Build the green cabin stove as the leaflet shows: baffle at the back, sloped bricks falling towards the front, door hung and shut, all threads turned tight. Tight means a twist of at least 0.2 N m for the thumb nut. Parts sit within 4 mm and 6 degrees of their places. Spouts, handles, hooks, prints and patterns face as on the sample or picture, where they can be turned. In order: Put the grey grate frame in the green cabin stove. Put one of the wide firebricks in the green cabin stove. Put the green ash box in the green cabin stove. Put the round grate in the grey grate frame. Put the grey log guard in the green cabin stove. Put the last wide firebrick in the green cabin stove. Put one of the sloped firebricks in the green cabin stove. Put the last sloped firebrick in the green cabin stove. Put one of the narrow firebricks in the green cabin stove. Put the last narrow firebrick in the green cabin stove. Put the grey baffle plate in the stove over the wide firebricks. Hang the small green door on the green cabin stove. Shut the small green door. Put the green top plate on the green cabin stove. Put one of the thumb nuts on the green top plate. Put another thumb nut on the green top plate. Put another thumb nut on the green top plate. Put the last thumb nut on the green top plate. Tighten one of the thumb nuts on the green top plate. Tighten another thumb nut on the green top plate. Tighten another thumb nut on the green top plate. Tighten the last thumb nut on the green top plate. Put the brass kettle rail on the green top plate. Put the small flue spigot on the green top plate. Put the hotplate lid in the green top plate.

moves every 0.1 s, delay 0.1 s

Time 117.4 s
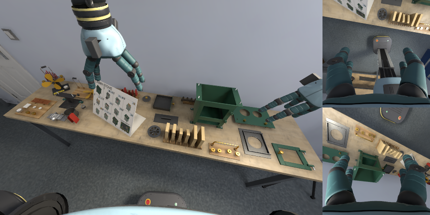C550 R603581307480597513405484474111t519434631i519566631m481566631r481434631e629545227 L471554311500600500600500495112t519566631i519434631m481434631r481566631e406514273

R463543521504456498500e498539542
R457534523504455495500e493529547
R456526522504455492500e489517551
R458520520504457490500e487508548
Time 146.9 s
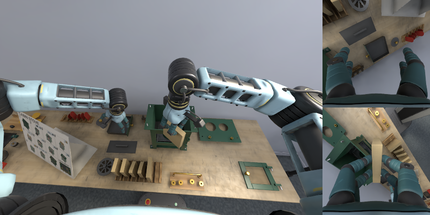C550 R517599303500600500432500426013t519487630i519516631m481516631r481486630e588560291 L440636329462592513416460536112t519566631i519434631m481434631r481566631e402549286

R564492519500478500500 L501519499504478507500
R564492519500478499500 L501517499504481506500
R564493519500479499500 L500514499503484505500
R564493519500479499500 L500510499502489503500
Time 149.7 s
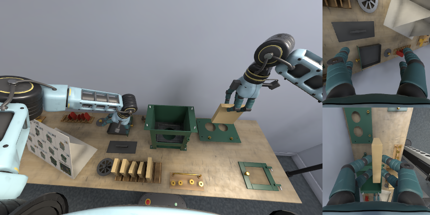C550 R574593323500600500495500400013t519487630i519516631m481516630r481486630e620556265 L439644330450587503414450505112t519566631i519434631m481434631r481566631e412556294

B538492500
B543491500
B543491500
B539492500
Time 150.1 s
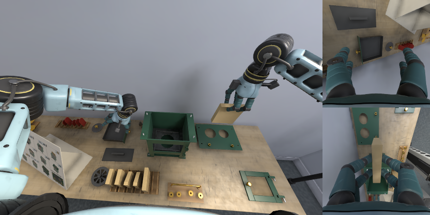C550 R574593323500600500495500400013t519487630i519516631m481516630r481486630e621556268 L439645330450587503413450506112t519566631i519434631m481434631r481566631e413556297

B530494500
B519496500
hold
hold
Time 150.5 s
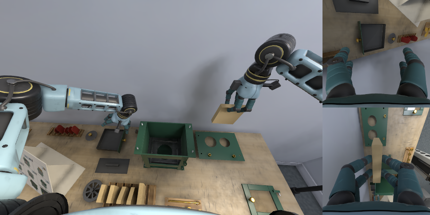C550 R574593321500600500495500400013t519487630i519516631m481516630r481486630e620556261 L439645328450587503414450506112t519566631i519434631m481434631r481566631e410555291

hold
hold
hold
hold
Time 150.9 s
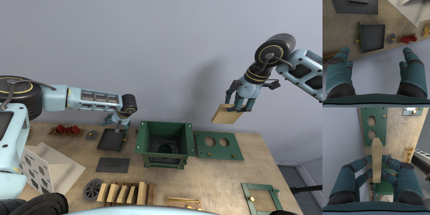C550 R574592323500600500495500400013t519487630i519516631m481516630r481486630e620556265 L439644330450587503414450505112t519566631i519434631m481434631r481566631e411556295

hold
hold
hold
hold
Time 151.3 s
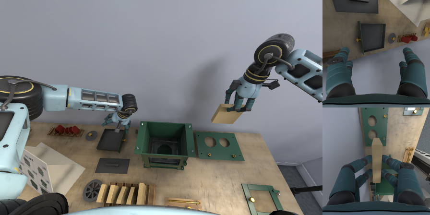C550 R574593322500600500495500400013t519487630i519516631m481516630r481486630e620556263 L439645329450587503414450506112t519566631i519434631m481434631r481566631e411556293

hold
hold
L500518500t500493500i500507500m500507500r500493500e503518501
L500537500t500488500i500512500m500512500r500488500e508531502
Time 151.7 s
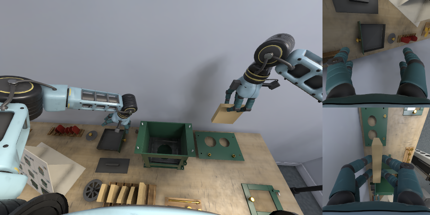C550 R574593323500600500495500400013t519487630i519516631m481516630r481486630e620556264 L439645329450587503414450506112t519566631i519434631m481434631r481566631e411556294

L500553500t500488500i500512500m500512500r500488500e514537503
L500560500t500489500i500511500m500511500r500489500e521537504
L501563501t500489500i500511500m500511500r500489500e521542500
L501561501t500489500i500511500m500511500r500489500e522544497
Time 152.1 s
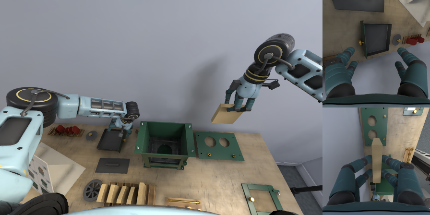C550 R574593323500600500495500400013t519487630i519516631m481516630r481486630e620556264 L440657330450587503414450505093t519554631i519445631m481445631r481555631e415567295

L501553500t500489500i500511500m500511500r500489500e520539495
L500542499t500489500i500511500m500511500r500489500
L499499499500500500500t500489500i500511500m500511500r500489500
Lt500488500i500511500m500511500r500489500
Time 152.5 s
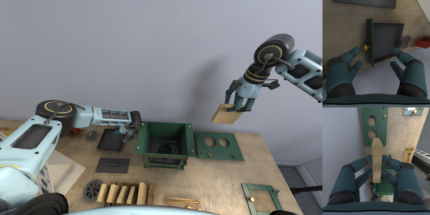C550 R574593323500600500495500400013t519487630i519516631m481516630r481486630e620556264 L440675330450586503414450505064t519539631i519459631m481459631r481541631e421577294

Lt500489500i500512500m500512500r500488500
L500500499t500494500i500506500m500506500r500494500
Rt500517493i500469483m500470483 Lt500497500i500506500m500506500r500494500
Lt500497499i500504499m500504499r500496499
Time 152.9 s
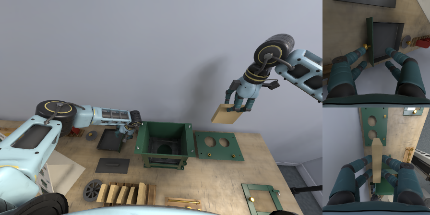C550 R574593323500600500495500400013t519487630i519516631m481516630r481486630e620556264 L440675331450586502414450505039t519526631i519471632m481471632r481529632e421577294

Lt500493498i500510497m500510497r500490497
Lt500499500i500502500m500502500r500498500
Ri500471485m500471484r500527485 Lt500502500
hold
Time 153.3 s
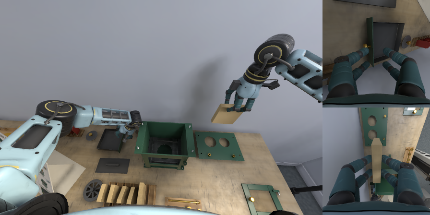C550 R574593323500600500495500400013t519486631i519516631m481516630r481486630e620556264 L440675331450586502414450505028t519522630i519477630m481477630r481523630e421577294

Rt500517493m500472484 Lt500502500
L492500499
L480501499
L473506499501500500500
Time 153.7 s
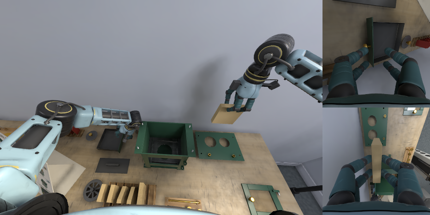C550 R574593323500600500495500400013t519486631i519516631m481516630r481486630e620556264 L439675330450586502414450505034t519525631i519475631m481475631r481525631e421577294

L477515499
L485518499
L494513499
hold
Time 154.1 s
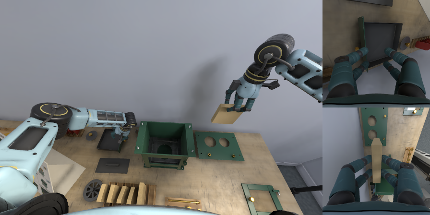C550 R574593323500600500495500400013t519486631i519516631m481516630r481486630e620556264 L432679331450586503414450505034t519525631i519475631m481475631r481525631e418579292

hold
hold
hold
hold
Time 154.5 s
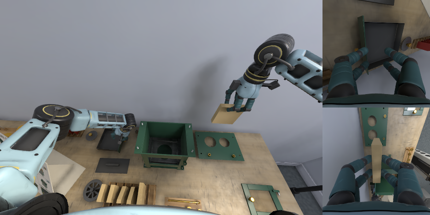C550 R574593323500600500495500400013t519486631i519516631m481516630r481486630e620556264 L431681330450586503414450505034t519525631i519475631m481475631r481525631e418580292

hold
hold
L502511499
L504521500
L505526500
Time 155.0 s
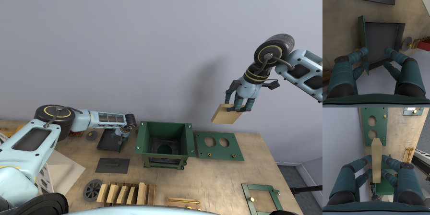C550 R574593323500600500495500400013t519486631i519516631m481516630r481486630e620556264 L432682331450586503414450505034t519525631i519475631m481475631r481525631e419580292

L504523500500501499500
L504520499
L503517498
L502511498501500500500
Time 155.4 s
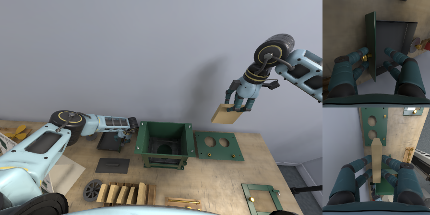C550 R574593323500600500495500400013t519486631i519516631m481516630r481486630e620556264 L433691331450587503414450506034t519525631i519475631m481475631r481525631e424587291

hold
hold
hold
Lt500496501i500506500m500506500r500494500
hold
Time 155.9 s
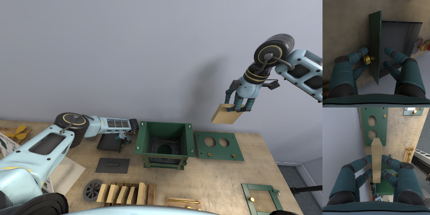C550 R574593323500600500495500400013t519486631i519516631m481516630r481486630e620556264 L434693331450587503414450505034t519525631i519475631m481475631r481525631e426589291

Lt500495500i500506500m500506500r500494500
Lt500494500i500506500m500506500r500494500
Lt500494500i500506500m500506500r500494500
Lt500494500i500506500m500506500r500494500
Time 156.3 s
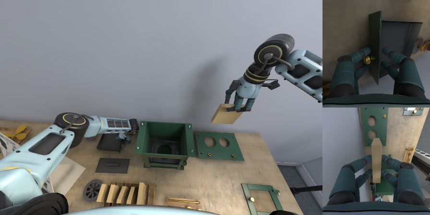C550 R574593323500600500495500400013t519486631i519516631m481516630r481486630e620556264 L434693331450587503414450505022t519520631i519481631m481481631r481519631e426589291

Lt500494500i500506500m500506500r500494500
Lt500494500i500506500m500506500r500494500
Lt500494500i500506500m500506500r500494500
Lt500494500i500506500m500503500r500497500
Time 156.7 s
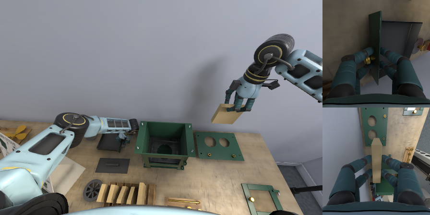C550 R574593323500600500495500400013t519486631i519516631m481516630r481486630e620556264 L434693331450587503414450505008t519512631i519488632m481488632r481512631e426589291

Lt500494497i500510495m500510495r500490495
Lt500483490i500526484m500526484r500474484
Lt500474482i500538470m500538471r500462471
Lt500472481i500540468m500539469r500460468
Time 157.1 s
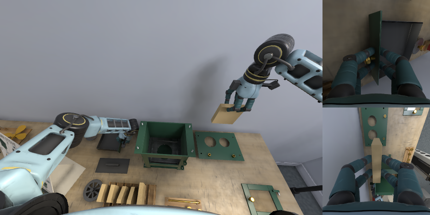C550 R574593323500600500495500400013t519486631i519516631m481516630r481486630e620556264 L434693331450587503414450505003t519510631i519490631m481491631r481510631e426589291

L499498499t500473482i500538470m500537471
L497493499i500537471
L495488499
L493482499m500537472
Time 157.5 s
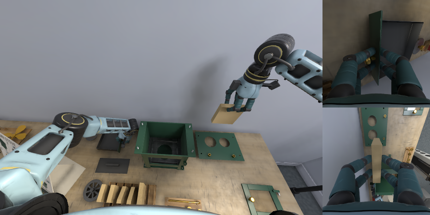C550 R574593322500600500495500400013t519486631i519516631m481516630r481486630e620556264 L433693331451587503413451505001t519509630i519492630m481492630r481509631e426588290

L491476499
L489463499500501501500
L490453498500503501500
L497444495499507500500e471461501
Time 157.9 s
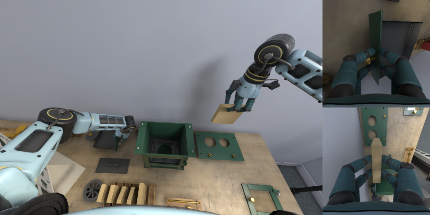C550 R574593322500600500495500400013t519486631i519516631m481516630r481486630e620556263 L430684331451587504413451506001t519509630i519492630m481492630r481509631e419583291

L506439493499511500500e475460500
L514435491499514500500e478461498
L518434490499516500500e481465496
L520434490499516500500e485466496
